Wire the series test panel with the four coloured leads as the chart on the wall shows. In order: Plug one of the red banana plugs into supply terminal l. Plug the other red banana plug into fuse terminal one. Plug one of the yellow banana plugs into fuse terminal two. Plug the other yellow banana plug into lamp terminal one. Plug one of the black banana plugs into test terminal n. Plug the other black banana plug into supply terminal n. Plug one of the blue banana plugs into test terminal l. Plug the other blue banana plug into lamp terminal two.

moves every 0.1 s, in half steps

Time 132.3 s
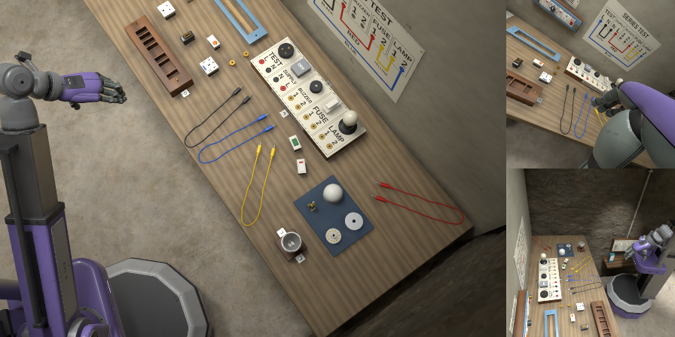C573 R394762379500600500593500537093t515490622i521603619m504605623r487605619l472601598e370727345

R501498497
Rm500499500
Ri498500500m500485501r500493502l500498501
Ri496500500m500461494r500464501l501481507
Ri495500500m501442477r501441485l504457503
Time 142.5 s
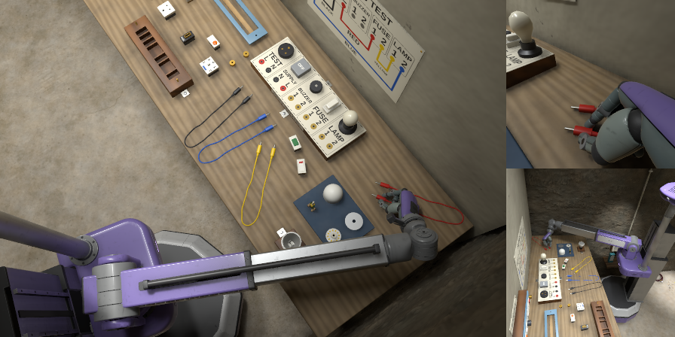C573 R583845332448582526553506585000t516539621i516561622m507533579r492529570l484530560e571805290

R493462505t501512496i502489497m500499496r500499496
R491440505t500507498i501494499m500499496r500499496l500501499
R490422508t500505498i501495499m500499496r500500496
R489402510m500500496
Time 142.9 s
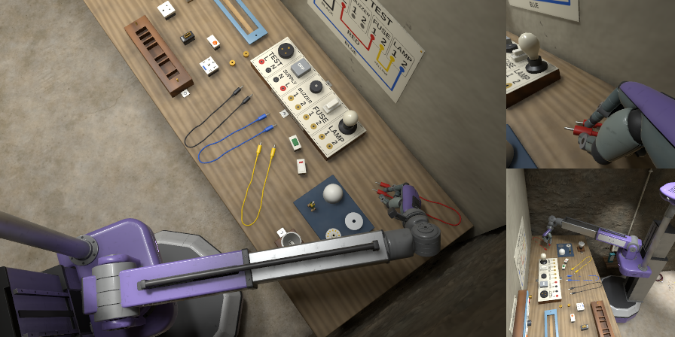C573 R581833334449582526553506585000t516539622i516562622m507532574r492528566l483530558e570796291

R486390514499500498500t500506498i500493499
R480386520494498489500t501509497i501492498m500500498r500501498
R471386530491496482500t501511496i501491498m500500498r500500497
R460398542487494475500t501512495i501489497l501500500
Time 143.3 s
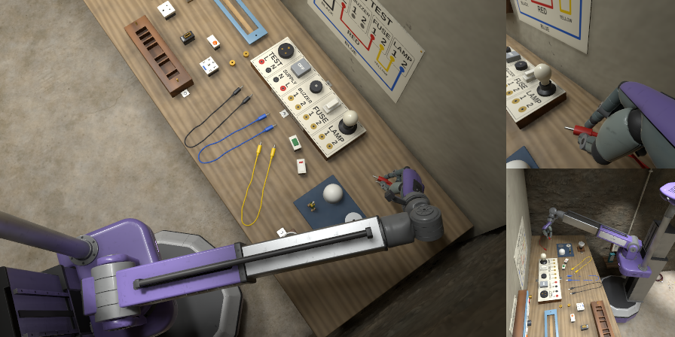C573 R577811339456587521552506585000t516539622i516562622m507533571r492529565l483531558e565775296

R451412552484494469500t501513495i502487497m500500498
R440432563483494466500t501514494i502486496
R433448572485494465500
R428466576485494465500t502516494i503485496
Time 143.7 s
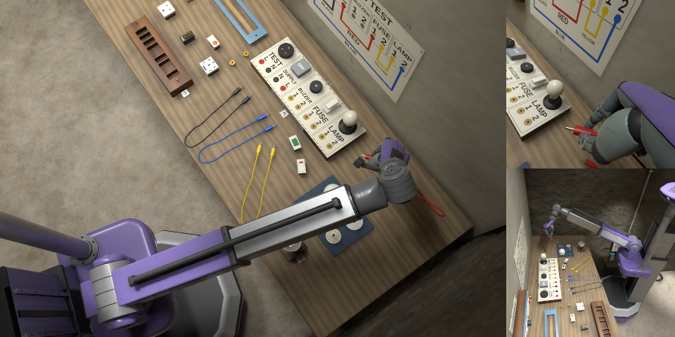C573 R566798351477597509549504587000t516540622i516561622m507533570r492529565l483530557e547759311

R425478579487494464500t501513495i502487496l500501500
R423490580487492464500t501508497i501492498
R422496582487492464500t500506498i500493498
R422498582489492464500m500500501r500501499l501500502
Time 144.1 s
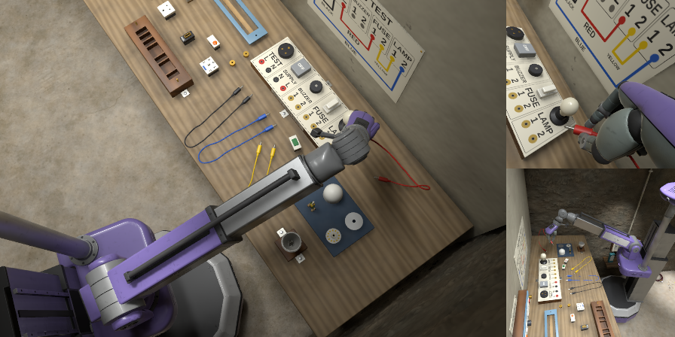C573 R552797368501600499546501589000t516539622i516562622m507533570r492529564l483531556e524755328

R423496580489492464500m500500502
R423498580489492464500r500501500l501500503
R423498580491492465500
R423500580491492465500
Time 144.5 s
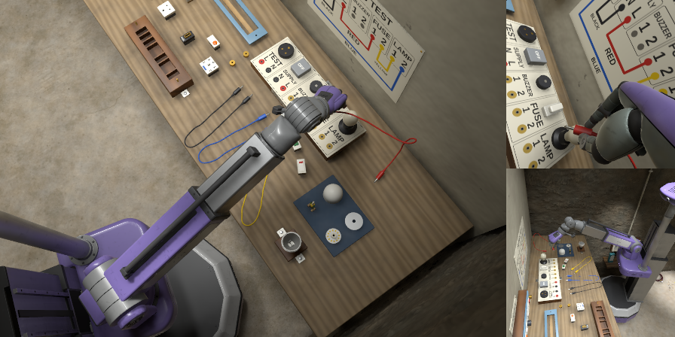C573 R538797384526596492540497591000t516539622i516561622m507533572r492530565l483531558e501757344

R422500578491492465500
R423502580492492462500
R425504579492492462500
R424508577492490462500
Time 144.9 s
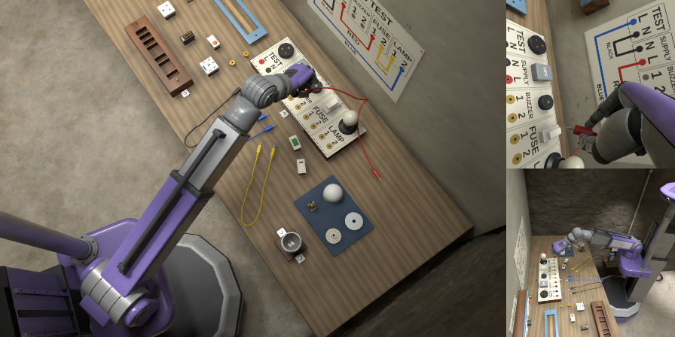C573 R525797398547587488535494593000t515539622i516561622m507533572r492530565l483531558e480762358

R426514576493490464500
R427526574495490463500t501508498m500500501r499500499
R430538571495490463500
R440558558495490463500t501509497
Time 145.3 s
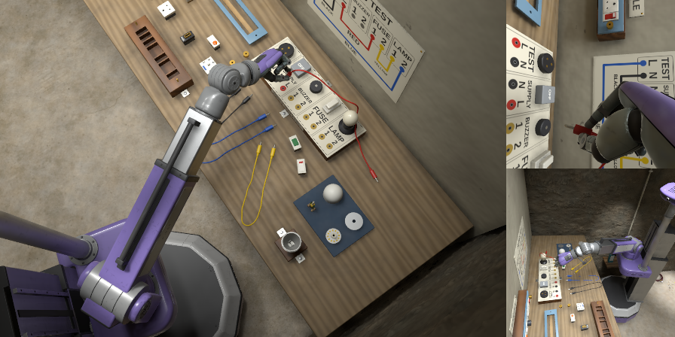C573 R510803415571570488526490596000t516539623i516562622m507533573r492529566l483531558e461773370

R455574544496490467500t501508497i501493499
R470582528498492473500
R480578516499494481500i501492498
R490570508498496490500i501491498
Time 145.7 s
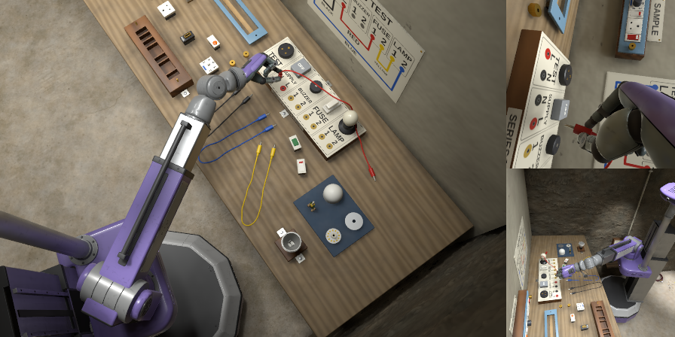C573 R505819421582556491519488597000t516539622i516562622m507533573r492529566l483531558e451792375

R494558502t501510496i502490498m500500499r500500498l501500500
R499544498500500500500t501511495i502489497m500500498
R499532498t500510496i501490498r500500497l500500499
R499516498t500507497i500493498m500500499r500500498l501500500
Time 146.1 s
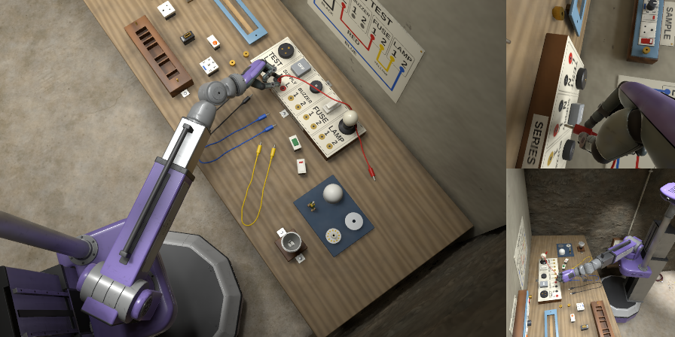C573 R505827421583556491519488597000t516540622i516561622m507533571r492529565l483531558e450800375

R499506498m500500501l501500501
Rl501500502
Rm500500502r499500500
hold
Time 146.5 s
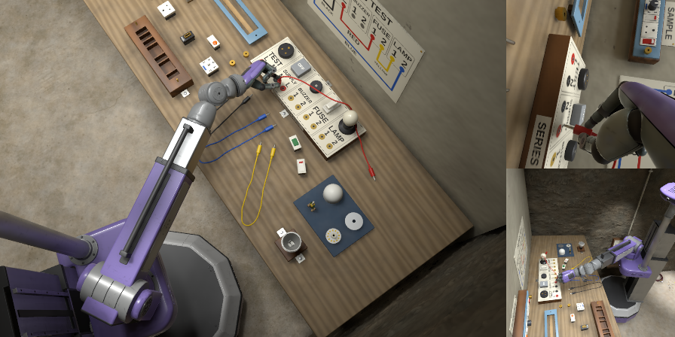C573 R504828422583556491519488597000t516539622i516561622m507533572r492529565l483531558e450801375

hold
hold
R501498497
hold
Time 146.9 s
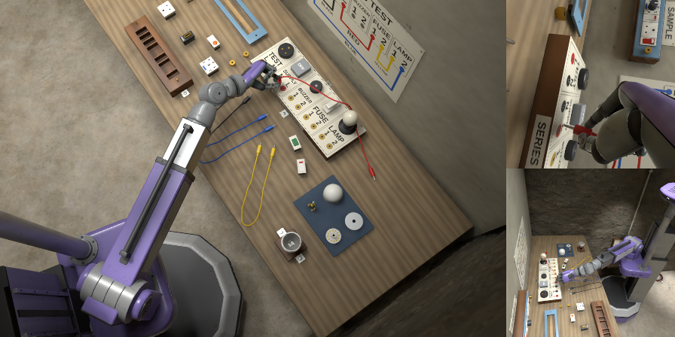C573 R505828421582556491519488597000t516539622i516561622m507533573r492529566l483531558e450801375

R501498497
hold
hold
hold
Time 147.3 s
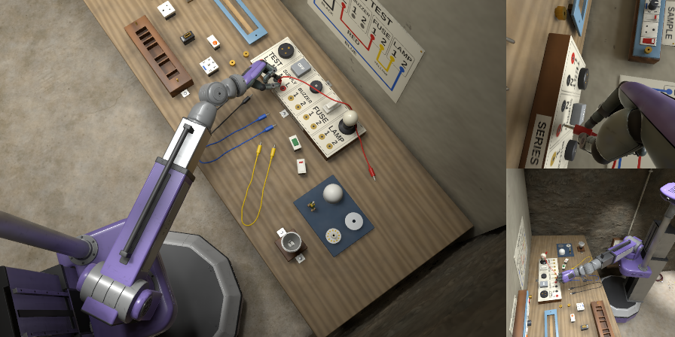C573 R505828421582556491519488597000t516539622i516561622m507533573r492529566l483531558e450801375

hold
hold
hold
R506498498494500496500
R509500497488500492500
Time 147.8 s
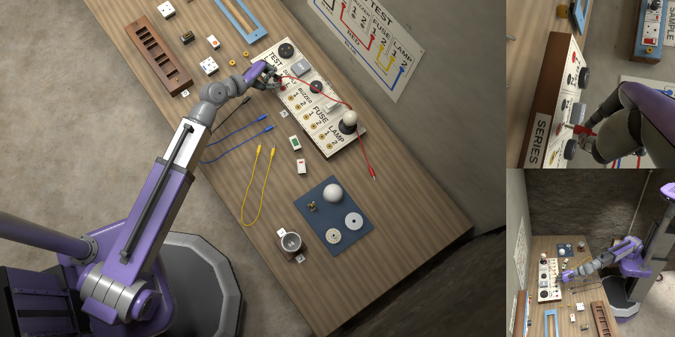C573 R505828421583554490519490598000t516539622i516561622m507533573r492529566l483531558e450801375

R510502498488502492500
R508504497488502492500
R506502498
R504502499494500496500
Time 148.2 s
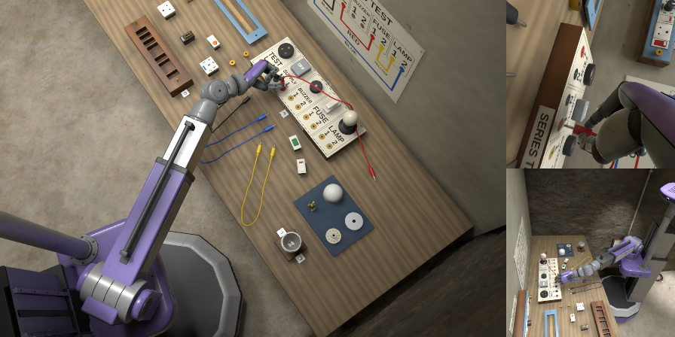C573 R507829421586549486519496598000t516539622i516561622m507533573r492529566l483531558e451803377

R502504499
R499506498
R499508498
R499508498
